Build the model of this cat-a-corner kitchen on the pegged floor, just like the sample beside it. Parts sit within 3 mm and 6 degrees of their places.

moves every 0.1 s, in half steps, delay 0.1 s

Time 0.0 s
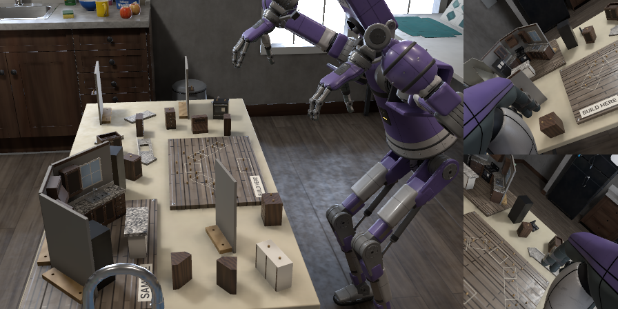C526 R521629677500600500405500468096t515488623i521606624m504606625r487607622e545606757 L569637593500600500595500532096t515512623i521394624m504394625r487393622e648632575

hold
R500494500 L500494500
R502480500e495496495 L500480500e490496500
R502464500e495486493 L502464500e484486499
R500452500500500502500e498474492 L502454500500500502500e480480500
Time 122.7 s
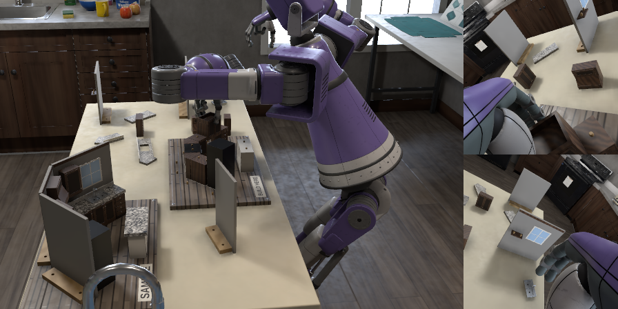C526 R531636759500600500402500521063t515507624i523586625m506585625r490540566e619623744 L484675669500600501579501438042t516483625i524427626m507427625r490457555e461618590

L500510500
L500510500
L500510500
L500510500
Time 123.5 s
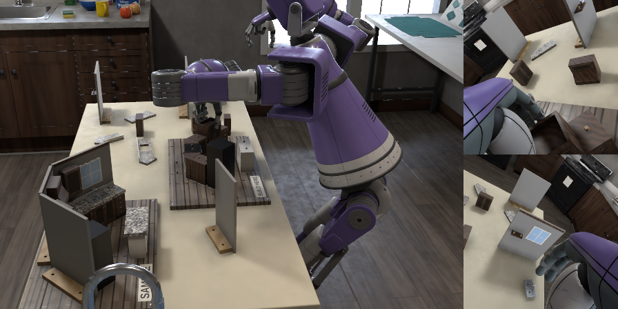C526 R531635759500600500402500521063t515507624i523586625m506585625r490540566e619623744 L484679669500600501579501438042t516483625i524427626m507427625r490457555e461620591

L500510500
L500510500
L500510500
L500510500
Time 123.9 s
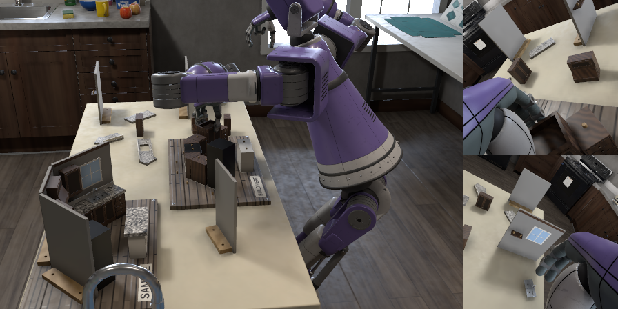C526 R531636759500600500402500521063t515507624i523586625m506585625r490540566e619623744 L484682669500600501579501438042t514483624i524427626m507426625r490457555e461622591

L502510500
L502510500
L500508500
hold
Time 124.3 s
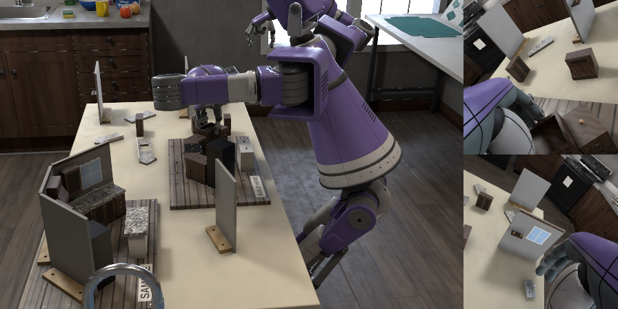C526 R531636759500600500402500521063t515507624i523586625m506585625r490540566e619623744 L484684669500600501579501438042t514483624i524427626m507426625r490457555e462624591

hold
L500500500
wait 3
L500500500500498500500
L500502502t503477495
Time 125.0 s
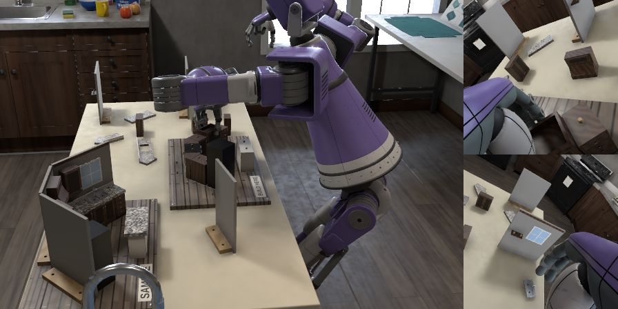C526 R531636759500600500402500521063t515507624i523586625m506585625r490540566e619623744 L484685669500600501579501439042t514483624i524427626m507426625r490457555e462624591

L500506502
L500510500
L500510500
L500510500
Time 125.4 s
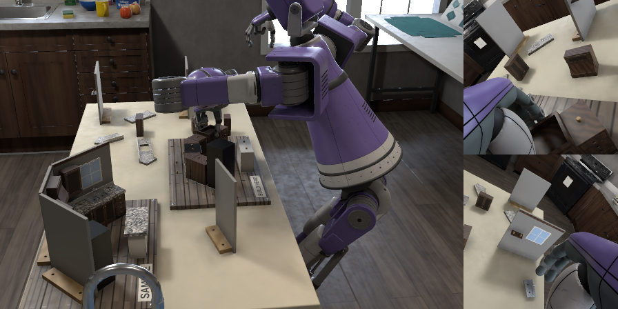C526 R531636759500600500402500521063t515507624i523586625m506585625r490540566e619623744 L484686669500600501579501439042t515483625i524427626m507427625r490457555e462625591

L500510500
L500510500
hold
hold
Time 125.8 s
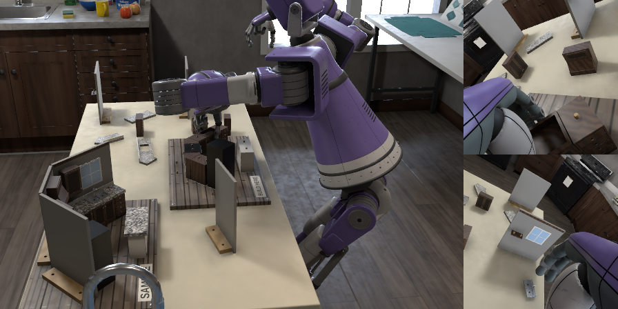C526 R531635759500600500402500521063t515507624i523586625m506585625r490540566e619623744 L484688669499600501579501439042t515483624i524427626m507427625r490457555e462627591

Lt501483497i499509498m500509498
L500500500t500494499i500503499m500503499
Lt500501500i500499500m500499500
L500498500t500501500i500499500m500499500
L500492500t500501500i500498500m500498500
L500484500t500502500i500498500m500498500e498484502
L500470500t500505500i500494500m500494500r500501502e498474502
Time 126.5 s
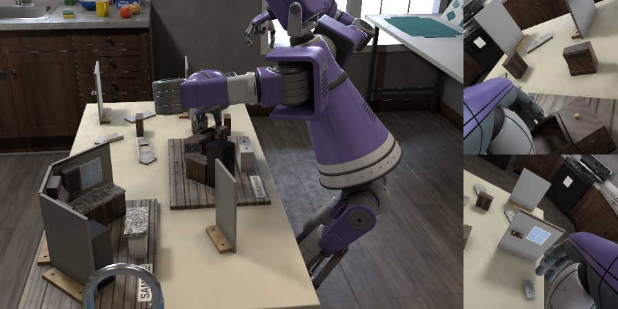C526 R531636759500600500402500521063t515507624i523586625m506585625r490540566e619623744 L484688669500600501579501439046t515486625i524425625m507425626r490457555e462626591

L500460500t500507500i500491500m500491500r500501505
L500464500t500504500m500493500r500501505
L500476500i500496500r500501505
L500488500r500501505
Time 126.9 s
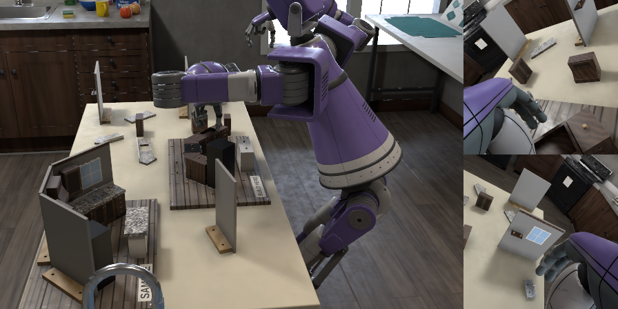C526 R531635759500600500402500521063t515507624i523586625m506585625r490540566e619623744 L484680669500600501579501439060t515491625i524417625m507416626r490458559e461621591

Lr500501505
Lr500501504
hold
L498500500t500497500i500503500m500503500
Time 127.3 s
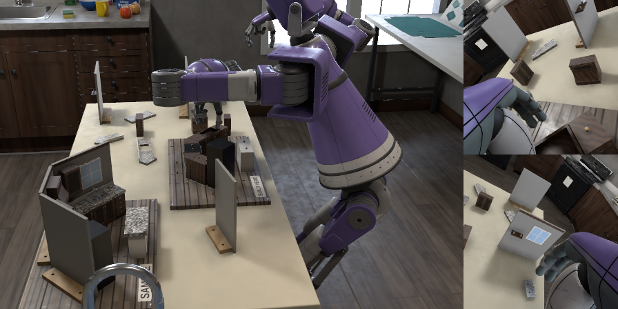C526 R531636759500600500402500521063t515507624i523586625m506585625r490540566e619623744 L484679669500600501579501439061t515491624i524416625m507416626r490459565e461620591

L492492500t500492500i500508500m500509500
L482486499500496500500t500488500i500512500m500512500
L458496502500488500500t500489500i500512500m500512500
L429508503500476500500t500491500i500506500m500506500e500498490
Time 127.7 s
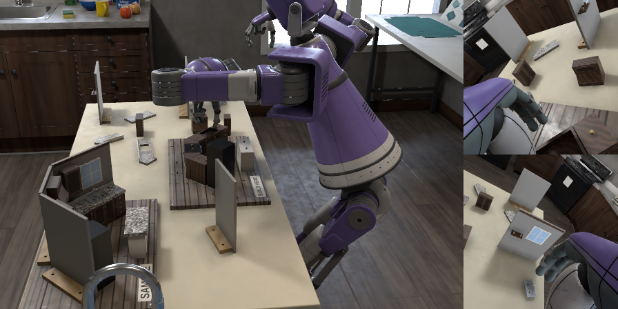C526 R531636759500600500402500521063t515507624i523586625m506585625r490540566e619623744 L482677669500600501580501440047t515485625i524423626m507423626r490460566e461619590

L405520504500462498500t500497500i500504500m500504500e499502496
L387528503500452500500t500497500
L379534505500446500500t501496499i499504499m500504499r500500499
L375534506500444500500t500498500i500501500m500501500r499500500e502522532
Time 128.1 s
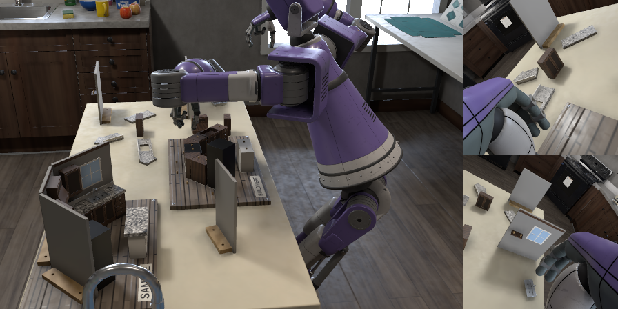C526 R531636759500600500402500521063t515507624i523586625m506585625r490540566e619623744 L462681670500600500593500463032t515477625i524430626m507431626r490460566e461621589

L376538503500442500500r500500501e504520542
L381538504500446502500r500500501e505524550
L397538503498456502500m500499500e508524551
L417538504500468502500
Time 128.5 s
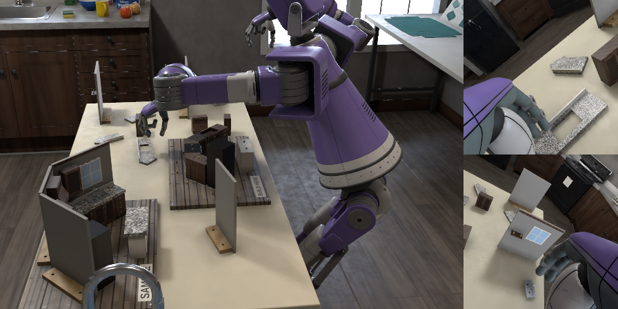C526 R531636759500600500402500521063t515507624i523586625m506585625r490540566e619623744 L435689671501600500600499504029t515475625i524431626m507432626r490460567e462626598

L450534503500482502500
L480528502
L496516501
hold
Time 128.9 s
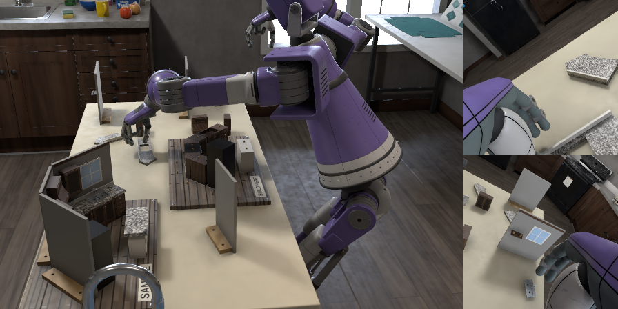C526 R531636759500600500402500521063t515507624i523586625m506585625r490540566e619623744 L423697672501600500598499520029t515475625i524431626m507431626r490460567e464630605

L500500500
hold
L500502500t500496500i500504500m500503500
L500510500t500494500i500506500m500506500
L500520500i500506500
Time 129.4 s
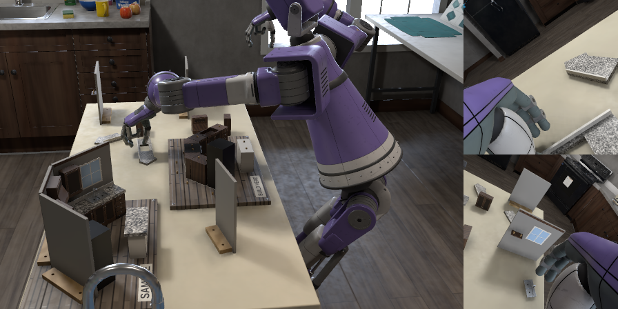C526 R531636759500600500402500521063t515507624i523586625m506585625r490540566e619623744 L423697672500600500598500520028t515475625i524432626m507432626r490460567e464631605

L500524500t500495500i500506500m500506500
L500522500t500495500i500506500m500506500
L500512502t500495500i500506500m500506500
L500504502t500495500i500506500m500506500
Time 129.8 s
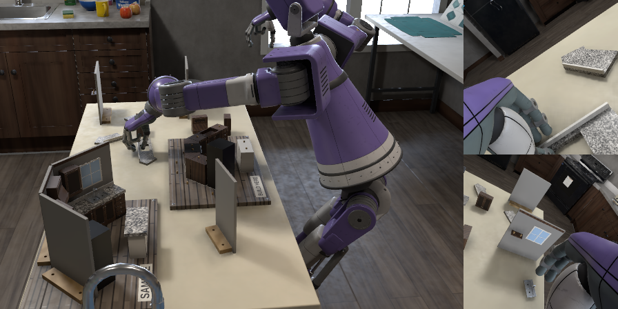C526 R531636759500600500402500521063t515507624i523586625m506585625r490540566e619623744 L423702672500600500598500520014t515468625i524440626m507439626r490460567e465633605

Lt500495500i500506500m500506500
Lt500495500i499506500m500506500
Lt500496499i499503499m499502499r500500499
Lt501492497i498504498m499503498r500500498
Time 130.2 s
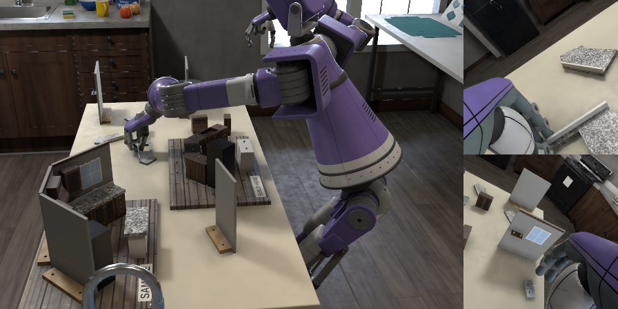C526 R531635759500600500402500521063t515507624i523586625m506585625r490540566e619623744 L423702672500600500598500520003t515464625i524446626m507446626r490460567e465634606

Lt501491496m499503497r500500497
Lt501488496i499508497m500507497r500500497
Lt501488497m500508497r500500497
Li499509497r500500497
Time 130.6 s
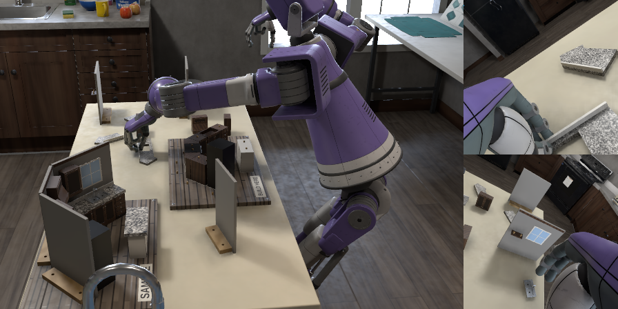C526 R531636759500600500402500521063t515507624i523586625m506585625r490540566e619623744 L423702672500600500598500520000t515461624i524447626m507447625r490460563e465634606

Lt501486495m499508496r500500497
Lt501485495i497509497
Lt501483494m499509496r500499498
hold
L500500500t502481493i497510496m498510495r500499498
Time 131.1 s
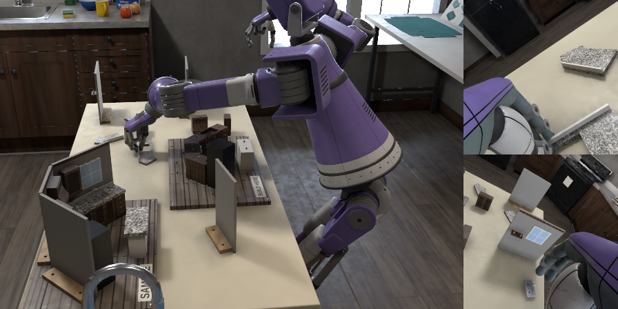C526 R531636759500600500402500521063t515507624i523586625m506585625r490540566e619623744 L423702672500600500598500520000t515461625i524448626m507447626r490459559e465634606

L500494500
L500486500t502479492i497511495m498511494r500499498
L500474500
L500468500
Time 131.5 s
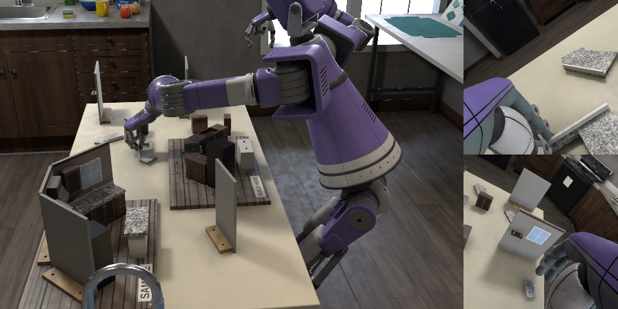C526 R531636759500600500402500521063t515507624i523586625m506585625r490540566e619623744 L423700672500600500598500520000t515461625i524448626m505448626r490458557e465633605

L498472500e497480494
L500482500t503479491r500499499e498484498
L500490500
hold
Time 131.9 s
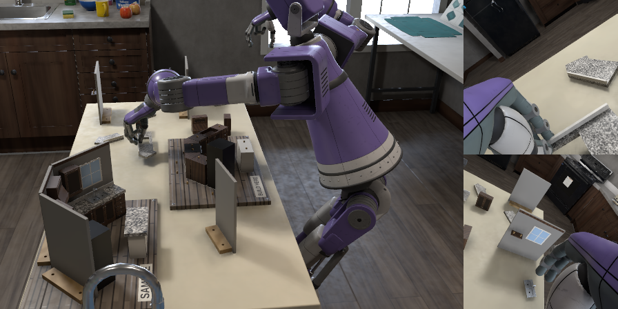C526 R531635759500600500402500521063t515507624i523586625m506585625r490540566e619623744 L423695672500600500598500520000t515460625i524448626m505448626r490457556e464630604

hold
Lr500502501
hold
Lr500502501
Lr500502501
Lr500502501
Lr500502501
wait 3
L506486499500502500500
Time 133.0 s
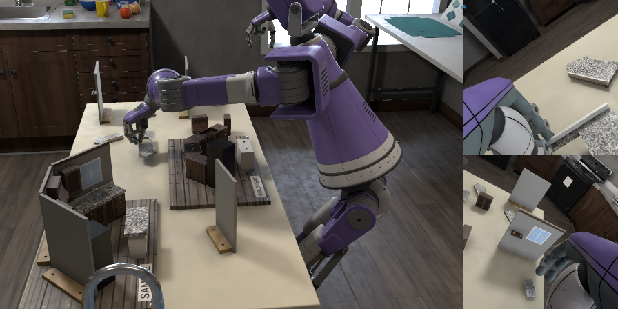C526 R531636759500600500402500521063t515507624i523586625m506585625r490540566e619623744 L423695672500600500598500520000t515460624i524448626m505448626r490461558e464629604

L516470499500506500500
L540454498500518500500
L567448497500532498500
L593446496500548498500e491462451
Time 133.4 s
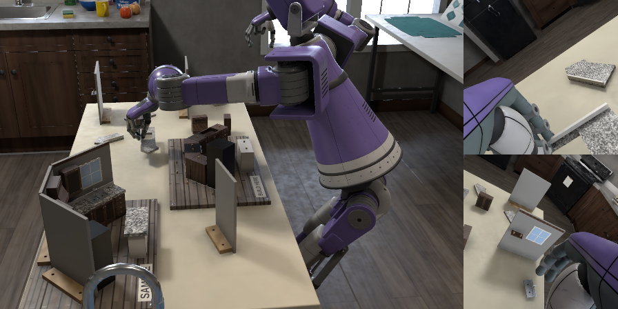C526 R531636760500600500402500521063t515507624i523586625m506585625r490540566e619623744 L427689672500600500599500513000t515460624i524448626m505448626r490461558e463627601

L613450495498556498500e494462448
L621454495497560496500e498468456
L622458497497558496500e500472467
L617468496497556496500e500480480
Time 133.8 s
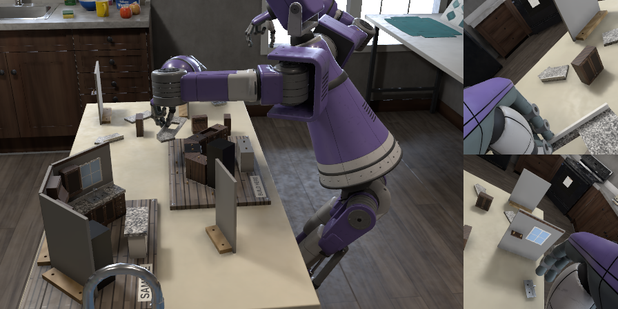C526 R531635759500600500402500521063t515507624i523586625m506585625r490540566e619622744 L450678671501600499597499474000t515461624i524448626m505448626r490461558e461619590

L607478498497552496500e500484488
L587498496497536496500
L557512499498520498500
L529522501
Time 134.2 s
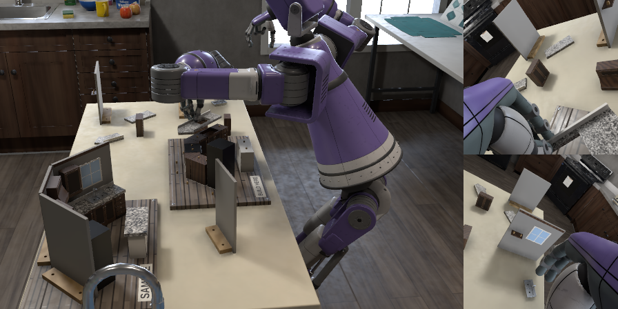C526 R531635759500600500402500521063t515507624i523586625m506585625r490540566e619623744 L473674669501600497581498442000t515460624i524448626m505448626r490461558e461616587

L510522500
L502514500500500498500
hold
hold
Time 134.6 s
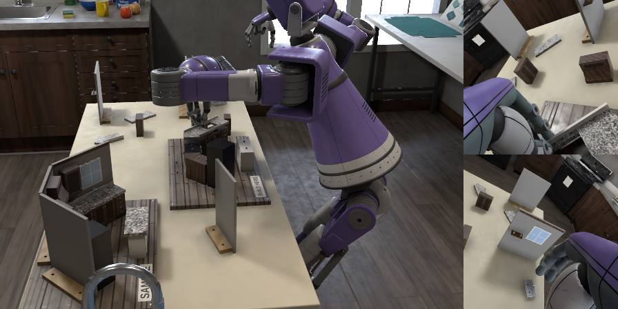C526 R531636759500600500402500521063t515507624i523586625m506585625r490540566e619623744 L477678669501600496579496439000t515461624i524448626m505448626r490461558e461619589

L500500500
L500504500
L500510500500500498500
L500512500
L500510500
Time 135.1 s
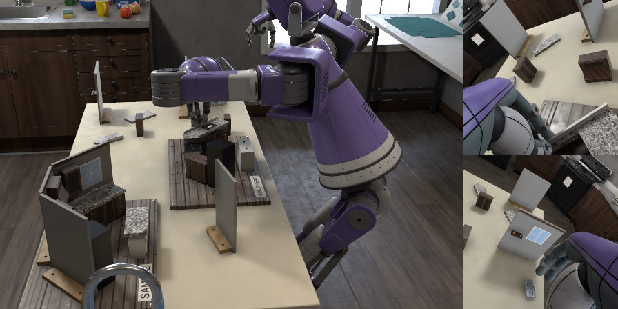C526 R531636759500600500402500521063t515507624i523586625m506585625r490540566e619623744 L477679669502600496579496439000t515461624i524448626m505448626r490461558e461620589

L500510500
L500510500
L500508500
hold
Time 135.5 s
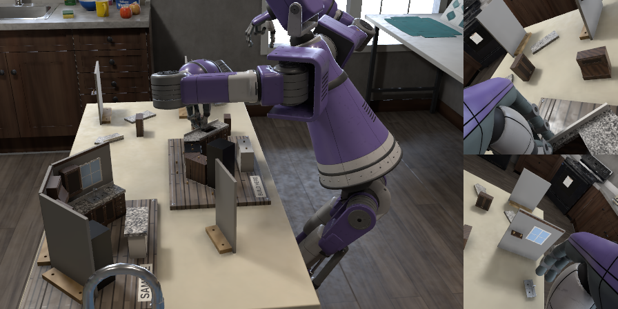C526 R531636759500600500402500521063t515507624i523586625m506585625r490540566e619623744 L477681669502600496579495439000t515461624i524448626m505448626r490461558e461621589

hold
L500502500t502486495i498507497m500507496r500501500
L500500500t500497499i500502499m500502499r500501500
Lt500501500i500499500m500499500r500499500
L500500500t500501500i500499500m500499500r500499500
L500494500t500502500i500498500m500498500
L500488500t500502500i500497500m500498500
L498480500t500507500i500492500m500493500r500500502
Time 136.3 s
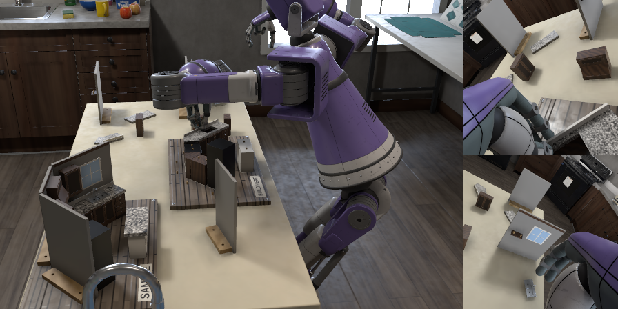C526 R531636759500600500402500521063t515507624i523586625m506585625r490540566e619623744 L477681669502600496579495439002t514463625i524446626m505446626r490461558e461621589

L494474499t500511500i500488500m500488500r500500505e499476496
L480464500500502502500t501511500i500488500m501488500r500500505
L462460501500504502500r500499505
L429466501505506503500t500503500
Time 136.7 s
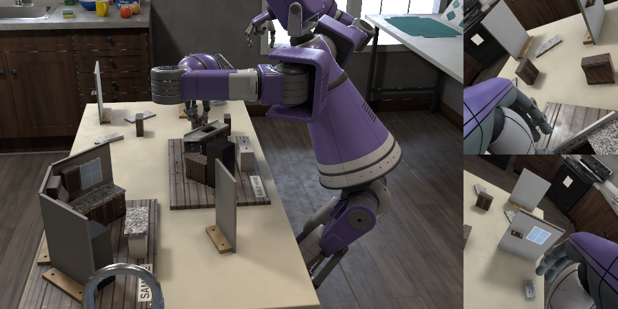C526 R531636759500600500402500521063t515507624i523586625m506585625r490540566e619623744 L475675669502600496579496438023t515473625i524435626m505435626r490461562e461617587

L401474503507510505500r500499502
L386486501507510507500e505496460
L382494502508510509500r500500501e504498469
L378498503508512509500e504506477
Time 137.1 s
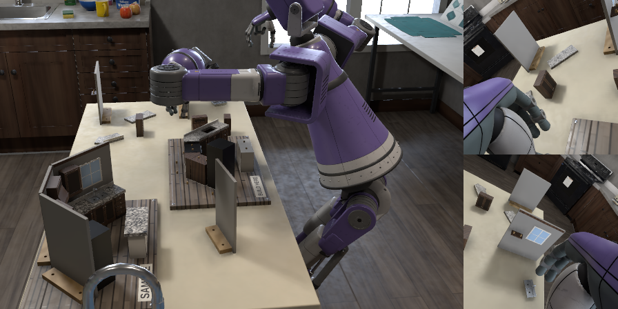C526 R531636759500600500402500521063t515507624i523586625m506585625r490540566e619623744 L455669670498600500575501434029t515476625i524432626m506432626r490460565e462614579

L382500502510512508500e502508489
L380502503510510508500
L382502502509510506500
L389502503509510506500
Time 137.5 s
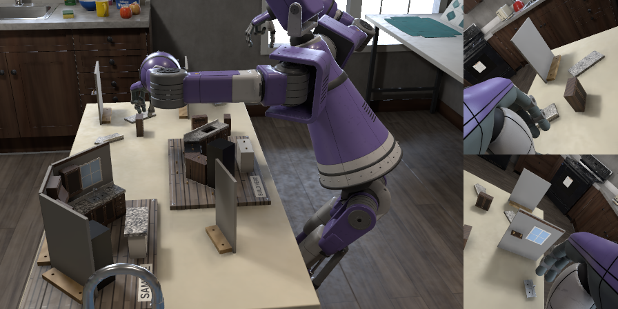C526 R531636759500600500402500521063t515507624i523586625m506585625r490540566e619623744 L428669671493600506569509428029t515476625i524432626m506432626r490460566e462616576

L393506502507510507500
L403516502505508505500
L422522505505504505500e498518541
L456528504503502504500
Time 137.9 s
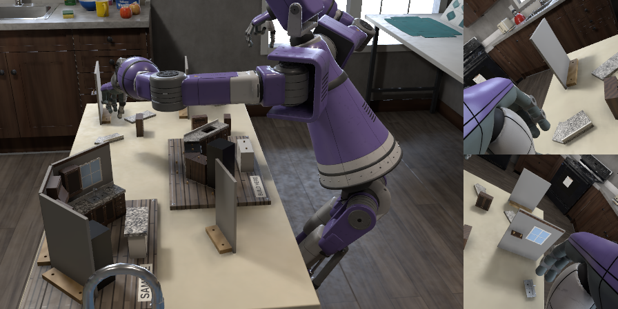C526 R531635759500600500402500521063t515507624i523586625m506585625r490540566e619623744 L405670672490599512563516424029t515476625i524432626m506432626r490460566e462620583

L484526503
L500518500
hold
hold
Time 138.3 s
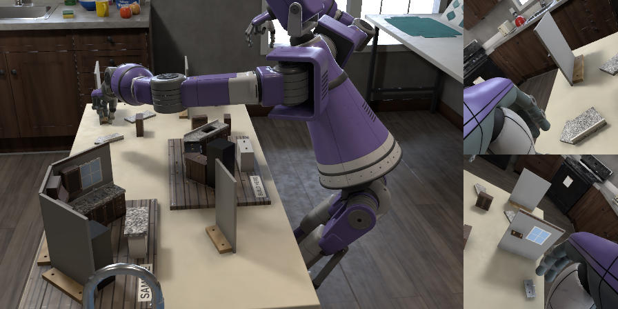C526 R531636759500600500402500521063t515507624i523586625m506585625r490540566e619623744 L399675672489598513562517423029t515476625i524432626m506432626r490460566e462623587

hold
B501498500
B504492500
B509483500
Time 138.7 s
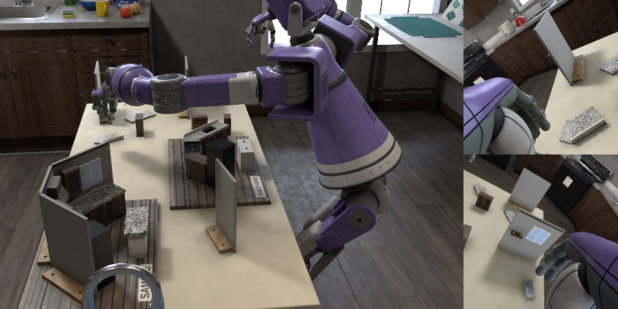C526 R531635760500600500402500521063t515507624i523586625m506585625r490540566e619623744 L399675673489598514562518423029t515476625i524432626m506432626r490460566e462623587

L499502506 B513476500
B515472500
B515473499
B513477499
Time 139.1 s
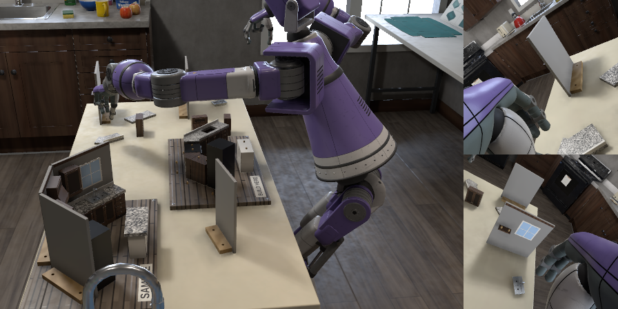C526 R529636772500600500402500521063t515507624i523586625m506585625r490540566e617623755 L397675685489598513562517423029t515476625i524432626m506432626r490460566e460623598

B509484500
hold
hold
hold
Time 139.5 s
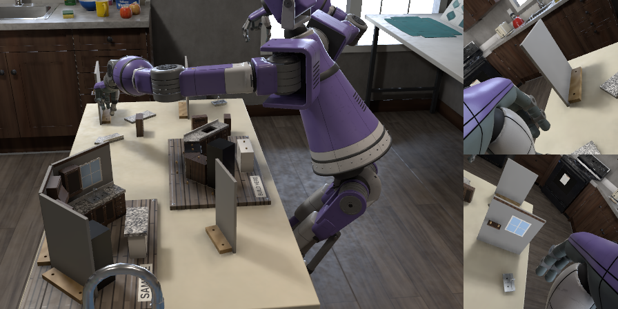C526 R529636779500600500402500521063t515507624i523586625m506585625r490540566e616623763 L397675692489599513562517423029t515476625i524432626m506432626r490460566e459623606

hold
hold
hold
hold
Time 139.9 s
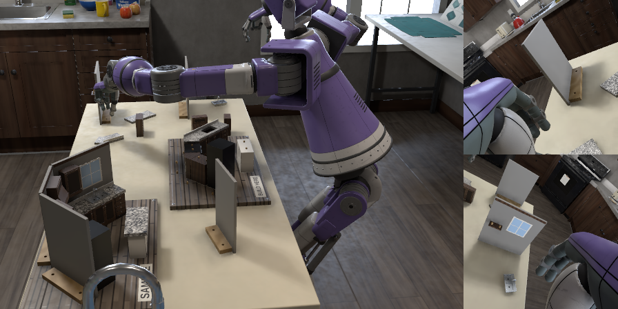C526 R529636778500600500402500521063t515507624i523586625m506585625r490540566e616623763 L397675691489598513562517423029t515476625i524432626m506432626r490460566e459623606

hold
L500512500
L500526500
L500548500
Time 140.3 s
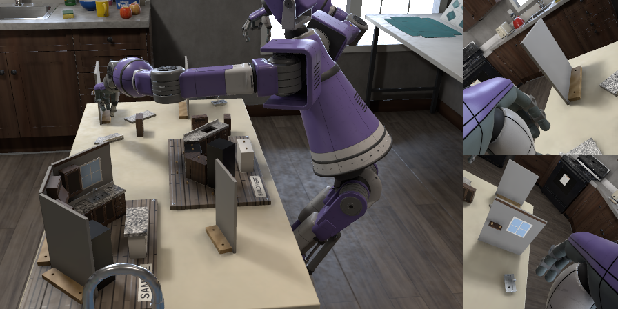C526 R529636778500600500402500521063t515507624i523586625m506585625r490540566e616623763 L397677691489598513562517423029t515476625i524432626m506432626r490460566e459623606

L500564500
L500572500
L500568498
L500552500
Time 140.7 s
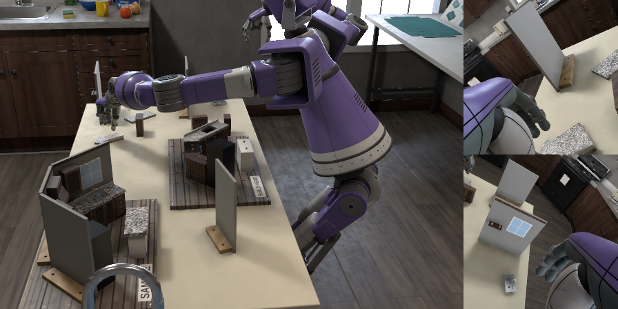C526 R529636778500600500402500521063t515507624i523586625m506585625r490540566e616623763 L397691691489599513562517423029t515476625i524432626m506432626r490460566e460630608

L500534500
L500516500
L500506500
hold
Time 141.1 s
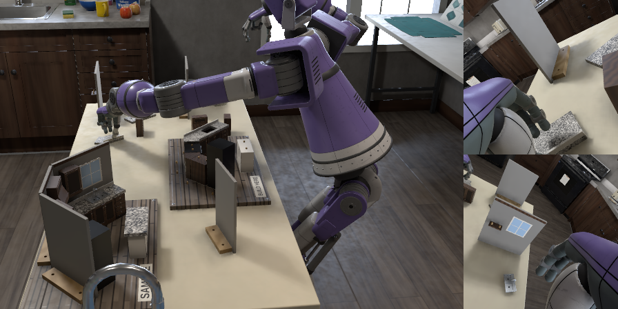C526 R529635778500600500402500521063t515507624i523586625m506585625r490540566e616623763 L397697691489598513562517423029t515476625i524432626m506432626r490460566e461635610

hold
L500508500t500496500i500504500m500504500
L502518502t500494500i500506500m500506500e501502506
L502524502t500494500m500506500
L500520500t500494500i499506500m500507500
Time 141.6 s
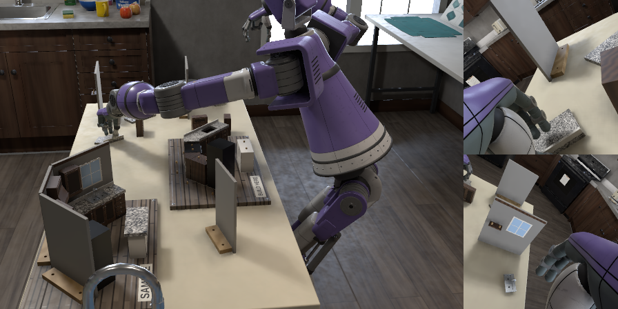C526 R529635778500600500402500521063t515507624i523586625m506585625r490540566e616623763 L397699691489598513562517423023t515473625i524435626m506435626r490460566e461635610

L500514498t500495500i499506500m500506500
Lt500495500i500506500m500507500
Lt500495499i500506499m500507499
Lt500494499i500506499m500507499
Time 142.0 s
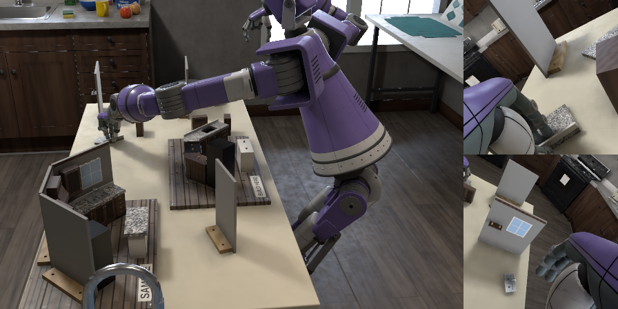C526 R529636778500600500402500521063t515507624i523586625m506585625r490540566e616623763 L397702691489598514562518423009t515466625i524442626m506442626r490460566e462637611

Lt500495500i500506500
Lt500501500
L500502500t501496498i499500499
Lt501488495i498503497m499505497r500500498
